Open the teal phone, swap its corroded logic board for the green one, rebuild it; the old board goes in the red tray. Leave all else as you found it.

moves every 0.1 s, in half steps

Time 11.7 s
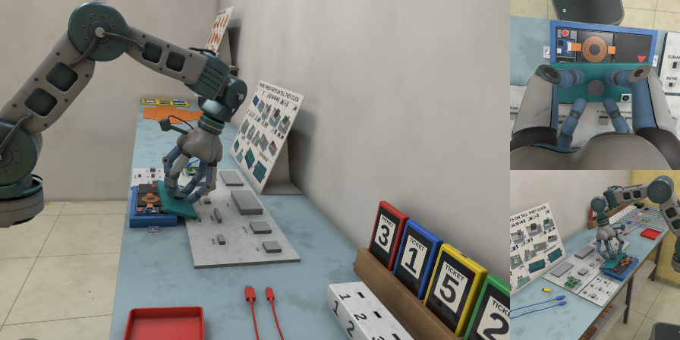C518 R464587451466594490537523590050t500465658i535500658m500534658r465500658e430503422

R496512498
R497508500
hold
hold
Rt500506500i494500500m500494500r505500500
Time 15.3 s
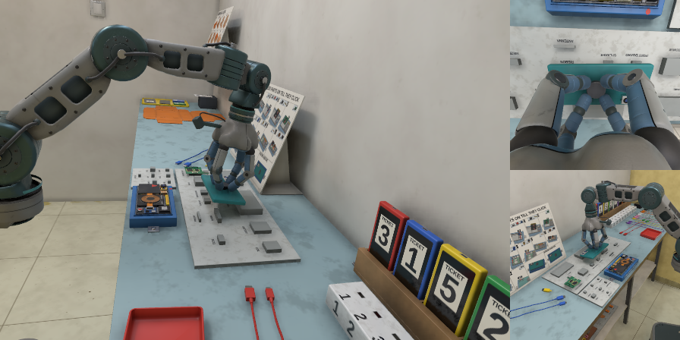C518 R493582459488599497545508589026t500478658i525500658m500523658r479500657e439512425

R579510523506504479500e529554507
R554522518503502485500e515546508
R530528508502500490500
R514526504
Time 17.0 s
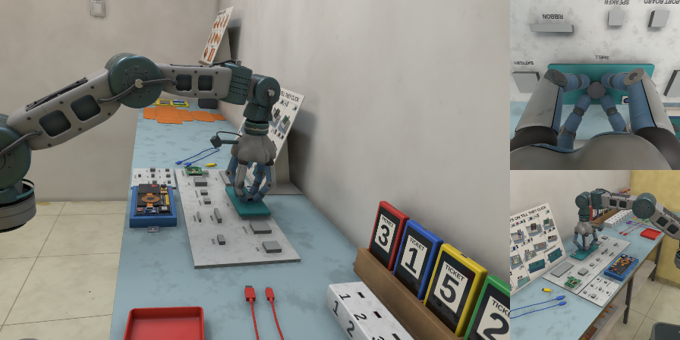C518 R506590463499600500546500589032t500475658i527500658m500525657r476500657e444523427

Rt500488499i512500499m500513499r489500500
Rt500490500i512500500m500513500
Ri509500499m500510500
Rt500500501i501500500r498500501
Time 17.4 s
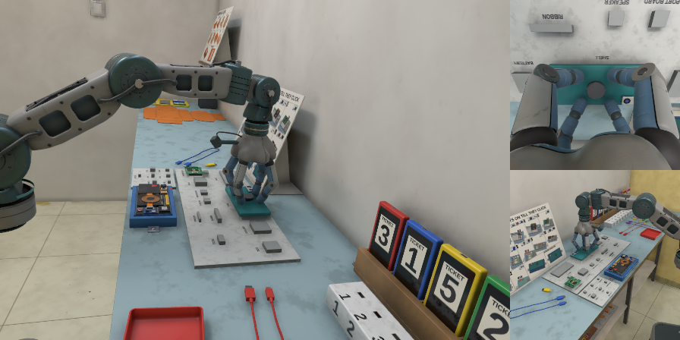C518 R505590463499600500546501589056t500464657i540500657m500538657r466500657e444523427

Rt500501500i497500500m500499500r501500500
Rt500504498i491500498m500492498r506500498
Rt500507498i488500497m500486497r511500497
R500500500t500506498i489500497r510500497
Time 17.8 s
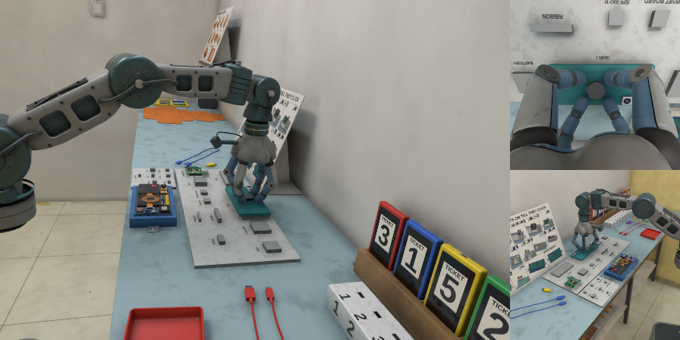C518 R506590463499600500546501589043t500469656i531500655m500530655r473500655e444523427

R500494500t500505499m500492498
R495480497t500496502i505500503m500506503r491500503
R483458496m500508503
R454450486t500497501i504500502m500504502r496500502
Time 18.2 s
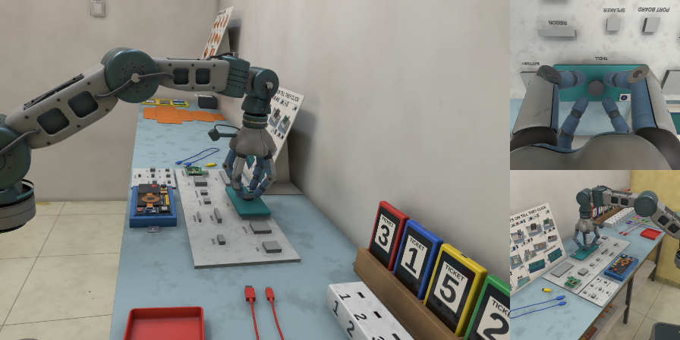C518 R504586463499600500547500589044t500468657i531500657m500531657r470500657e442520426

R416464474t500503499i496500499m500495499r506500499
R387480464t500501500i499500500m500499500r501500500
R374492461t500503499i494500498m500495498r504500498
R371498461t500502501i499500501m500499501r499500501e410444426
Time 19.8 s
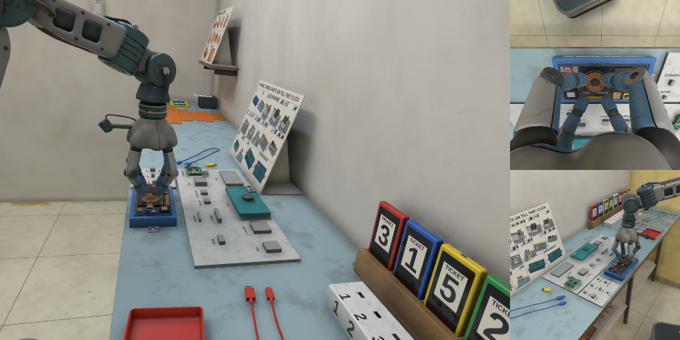C518 R448584445499600500547501588038t500471658i528500658m500528658r472500658e403493395

R500522500
R500518500
R500514500
R500510500
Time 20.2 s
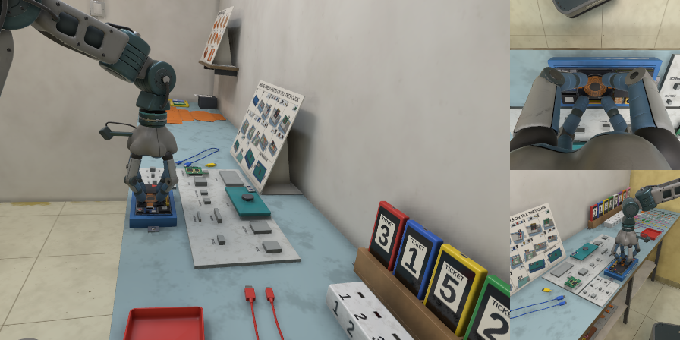C518 R448587445499600500547501588038t500471658i528500658m500528657r472500658e404494396

R500506500
R500504500
hold
hold
Rt500505500i494500500m500495500r505500500
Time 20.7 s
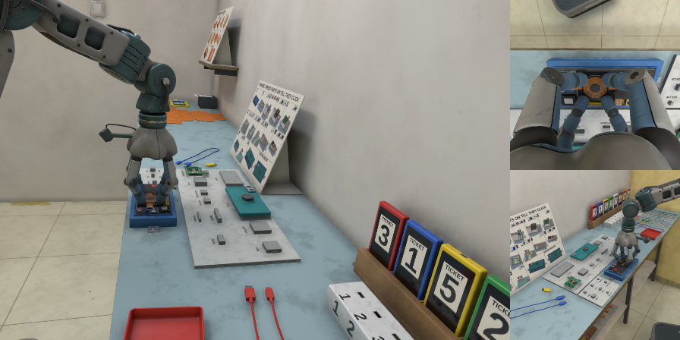C518 R448588445499600500547500588038t500471658i528500658m500528657r472500658e405494396

hold
Rt500505500m500495500r505500500
Rt500505500i494500500m500495500r505500500
Rt500505500i494500500m500495500r505500500
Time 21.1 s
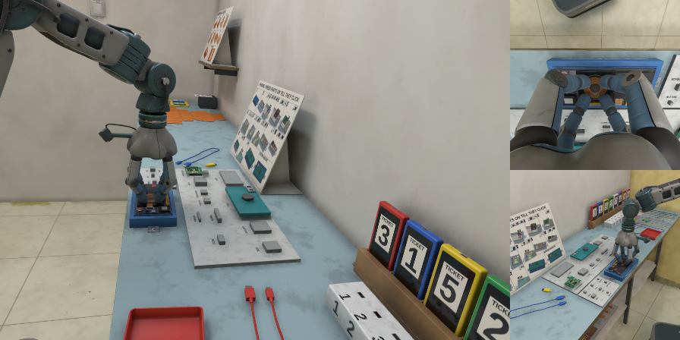C518 R448588445499600500547500588027t500477658i523500658m500523657r477500658e404494396

Rt500503500i499500500m500495500r505500500
Rt500503499i496500498m500498499r502500499
Rt500506497i491500496m500493497r507500497
Rt500508496i488500494m500490495r510500495
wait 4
R500498500
hold
hold
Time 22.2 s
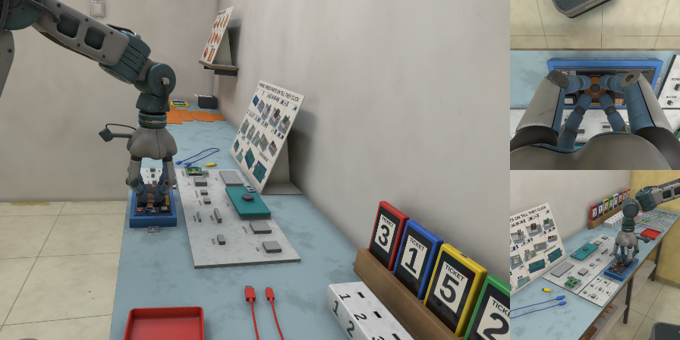C518 R448588445499600500547500588025t500478658i523500658m500522658r479500658e404494396

hold
R500496500
hold
R500496500
R501498502
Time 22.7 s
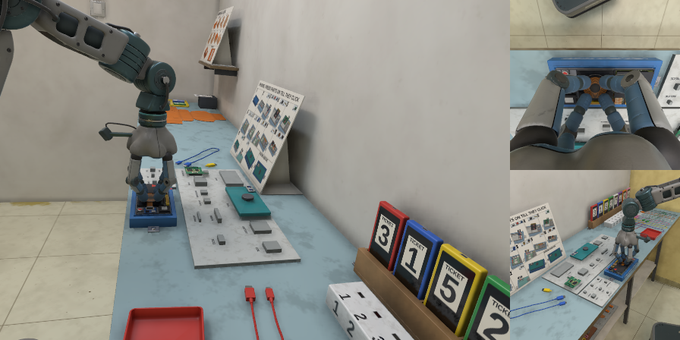C518 R448587445499600500547500588025t500478658i523500658m500522658r479500658e404494396

R501496502
R500496500
R499492498
R499488498
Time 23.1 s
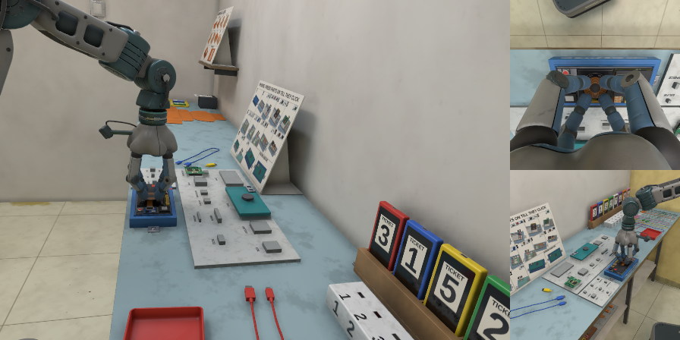C518 R448586445499600500547500588025t500478658i523500658m500522658r479500658e404494396

R500484500
R500482500
hold
R500496500
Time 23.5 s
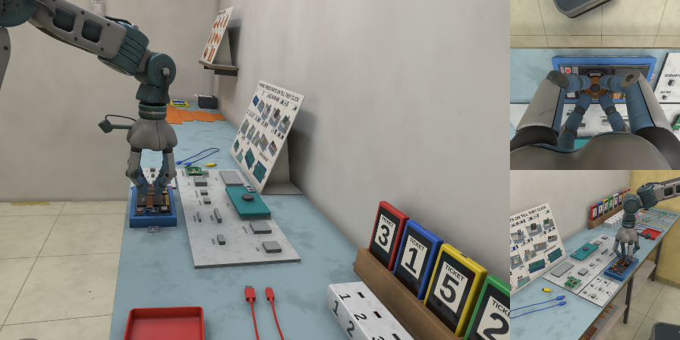C518 R448583445499600500547500588025t500478658i523500658m500522658r479500658e403493395

hold
hold
R510494497500504500500
R524490491500508500500t500506497i490500496m500492496r507500496
R543492480500514500500t500505498i491500497m500493497r507500497
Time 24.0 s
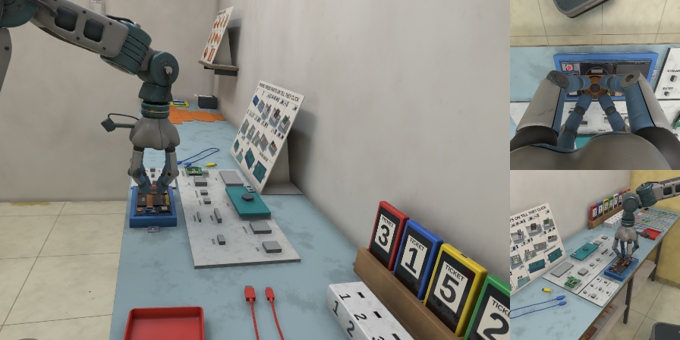C518 R450582444499600500549500587025t500478658i523500658m500522658r479500658e404493395

R562496472500520500500i492500497m500494497r506500497
R581500463500526500500r505500498
R593500459500528500500t500504498i493500497m500495498
R596500456499530498500e551526502
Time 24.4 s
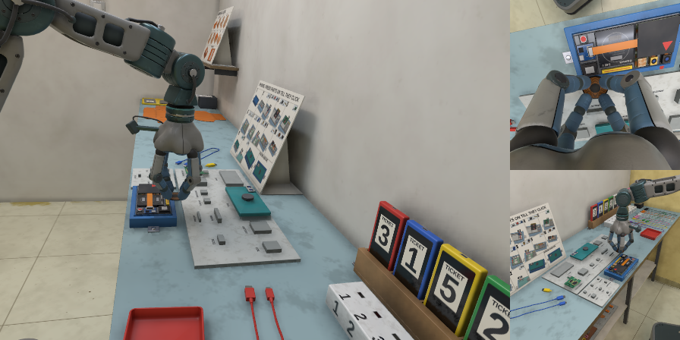C518 R467582437499600500564501577025t500478658i522500658m500522658r479500658e412496396

R596500456500532497500
R596500456500532497500
R599500457499530498500r504500498
R598502458499530498500
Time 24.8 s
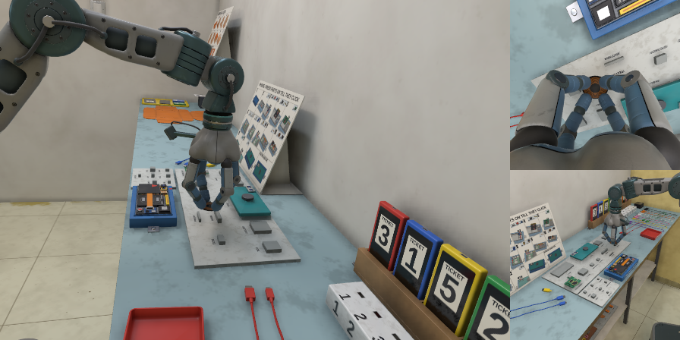C518 R488581428499600500580501560025t500478658i522500658m500522658r479500658e425502397

R596502456502530499500m500496498
R596500456500530497500
R596502456499530498500
R589512463499528498500
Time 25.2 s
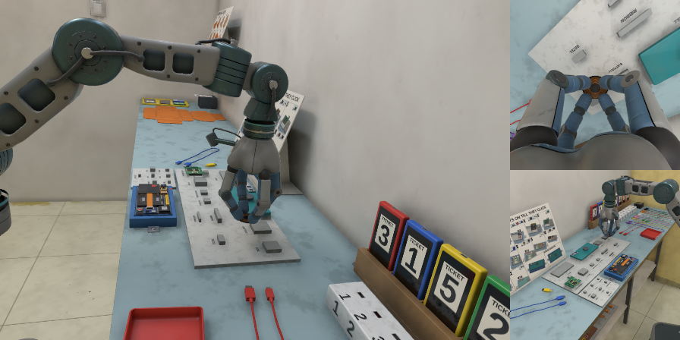C518 R506581420499600500590501543025t500478658i522500658m500522658r479500657e440512399

R575524469500524497500
R549534480500516497500
R524538491
R509532498499502498500
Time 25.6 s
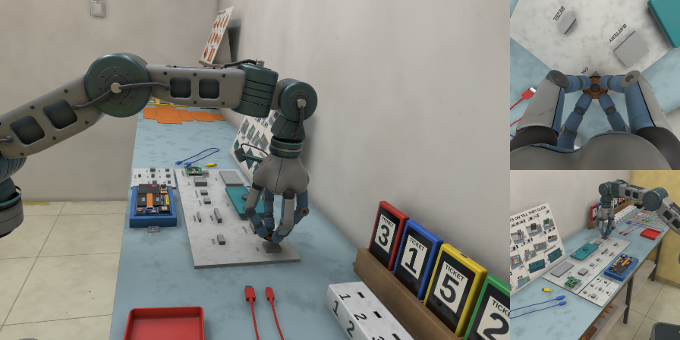C518 R520588414499600501596501529025t500478658i522500658m500522658r479500657e449522400

R501522502
R500514503
R500508500
R500506500
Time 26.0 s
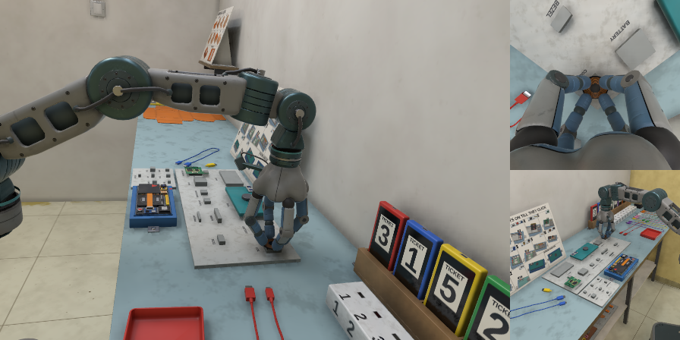C518 R520592413499600500596501529025t500478658i522500658m500522658r479500657e450523400

hold
R498502501
hold
hold
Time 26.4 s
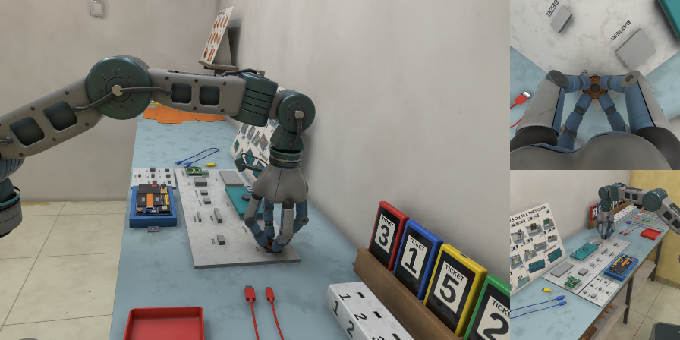C518 R520592414500600500596500529025t500478658i522500658m500522658r479500657e449523400

Ri494500498
Rt500501499i497500498m500498499r501500499
Rt500497500i502500499m500503500r497500500
Rt500494500i506500499m500506500r493500500
R501502502t500493500i506500500m500507500
Ri506500500m500507500r494500500
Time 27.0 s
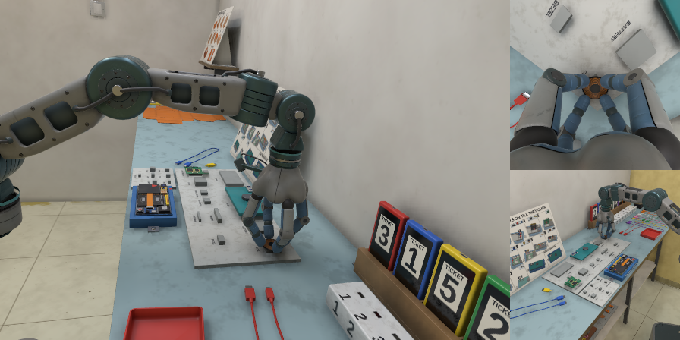C518 R520592414500600500596500529034t500473657i526500657m500526657r474500657e450523400

Rt500498500i503500500
Ri501500500m500501500r499500500
hold
R500496500
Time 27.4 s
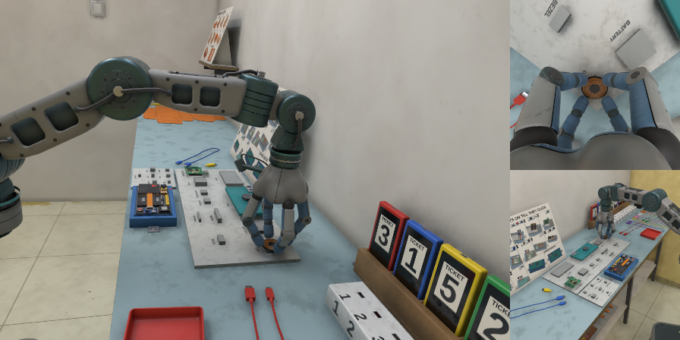C518 R520592414499600500596500529039t500471657i529500657m500529657r471500657e450523400

R497488500
R494468502e493496495
R486452509t500497500i503500500m500503500r497500500e489486499
R460448523
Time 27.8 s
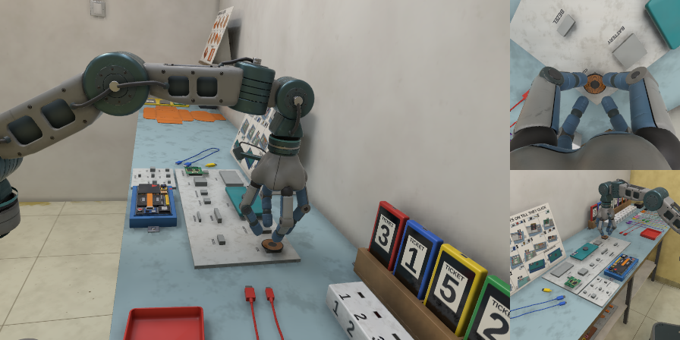C518 R518585415500600500596500529041t500470657i530500657m500530657r470500657e448521400

R428458544
R405474555
R398492562
R395500564501500502500
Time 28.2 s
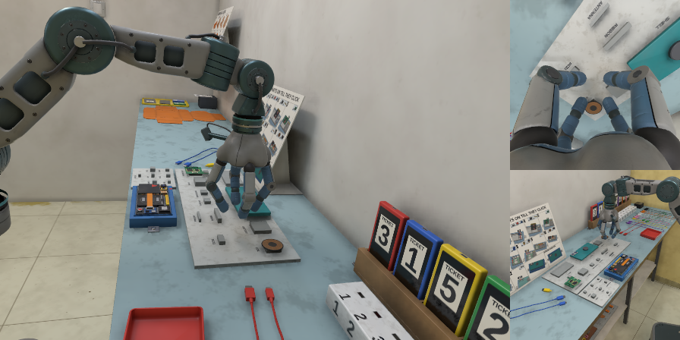C518 R498581427500600500596500529045t500468657i532500657m500532657r468500657e433507400

R395500564
R395498564
R395500564
R393500565e446478501
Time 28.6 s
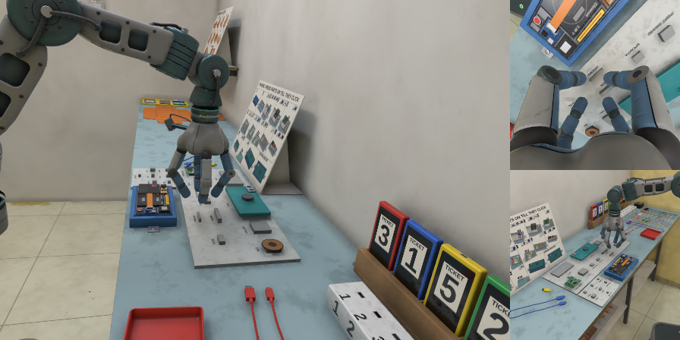C518 R475581440501600500596499529045t500468657i532500657m500532657r468500657e419498401

R395500564
R395498564
R398500564
R405502558
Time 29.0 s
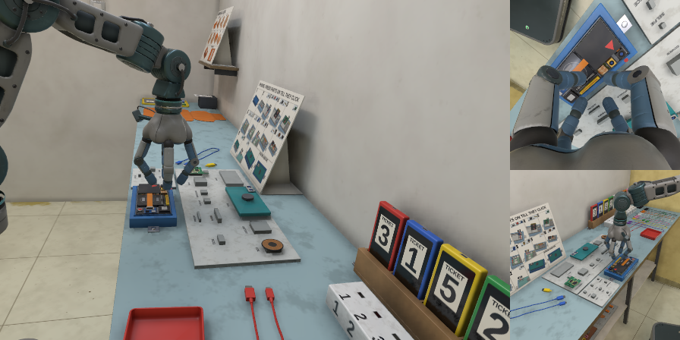C518 R453581453501600500596499529045t500468657i532500657m500532657r468500657e408494401

R420502548
R444506536
R465508521
R485506510
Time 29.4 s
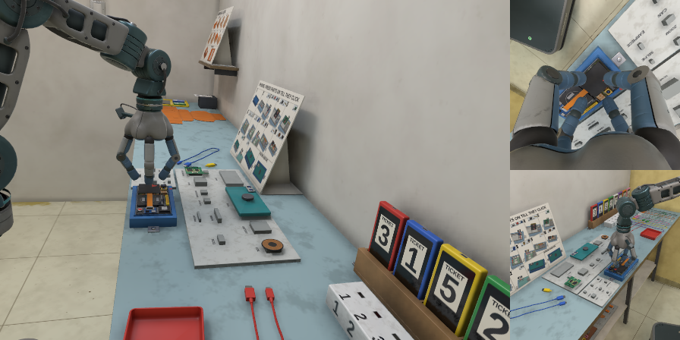C518 R442582460500600500596500529045t500468657i532500657m500532657r468500657e404493403

hold
hold
hold
R499510498
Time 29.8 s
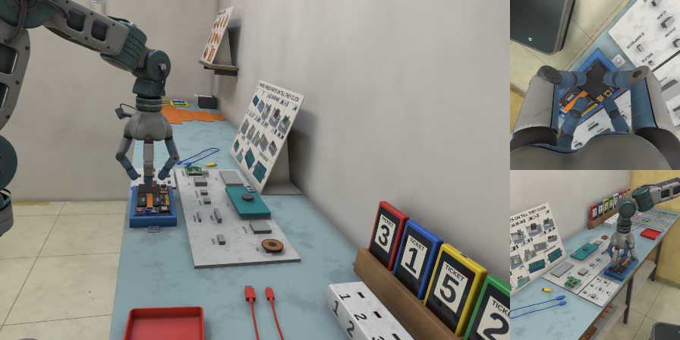C518 R442582460500600500596500529045t500468657i532500657m500532657r468500657e404493403

R499522498
R500524500
R500518500
R500512500
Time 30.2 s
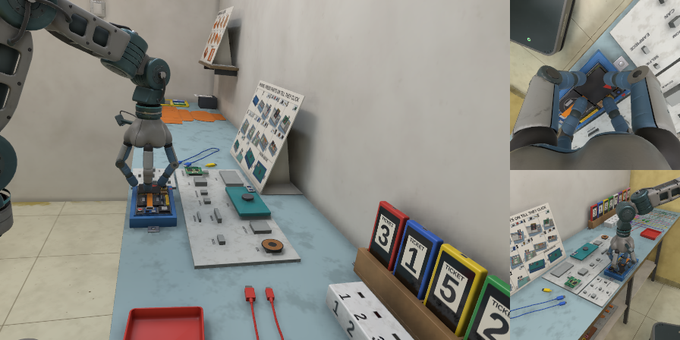C518 R442587460500600500596500529045t500468657i532500657m500532657r468500657e405493405

R500510500
R500508500
hold
R500502500
Rt500505500i495500500m500496500r504500500
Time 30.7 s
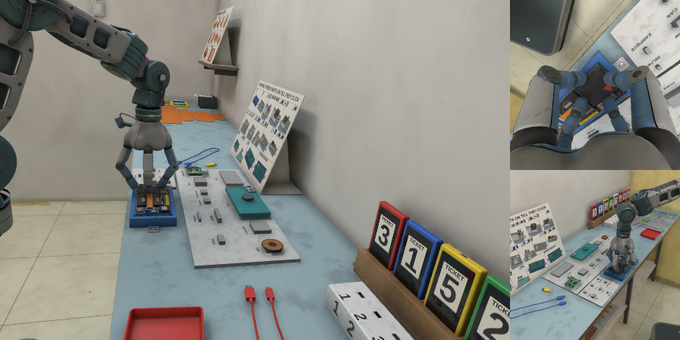C518 R442588460500600500596500529045t500468657i532500657m500532657r468500657e405494405

hold
Rt500505500r504500500
Rt500505500i499500500m500495500r504500500
Rt500505500i501500500m500496500r499500500
